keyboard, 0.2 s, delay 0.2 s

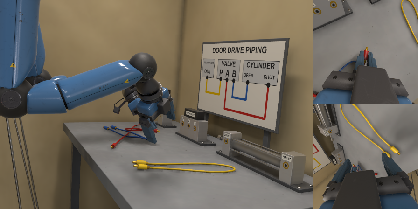R 27 191 982, 28 79 54, -52 60 -61, 94. L -1 252 1277, 58 80 -18, -29 -1 -96, 14. Base. Camera 321, 1 13 99, 100 -7 0

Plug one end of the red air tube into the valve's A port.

L> d21 r1 w24 q12 x14
